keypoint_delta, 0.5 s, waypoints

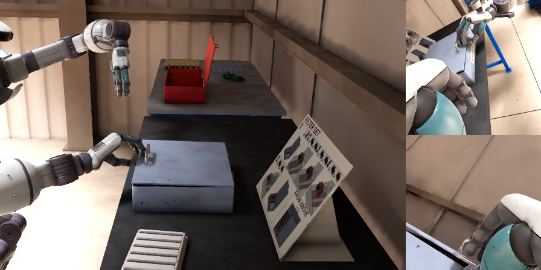R -206 580 1393, 70 52 49, 44 -85 28, 15, tips 21 40 153, 30 76 154, 6 76 154. L -327 464 1830, -1 100 0, -36 0 93, 69, tips 21 -13 153, 30 -103 154, 6 -103 154. Base. Camera 1535, 1 34 94, 100 -3 0

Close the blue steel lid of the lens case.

R498510500506490501500497499t501504499i500500500m500500500 L499500500500500505503500496t500500500i500500500m500500500 B501500500
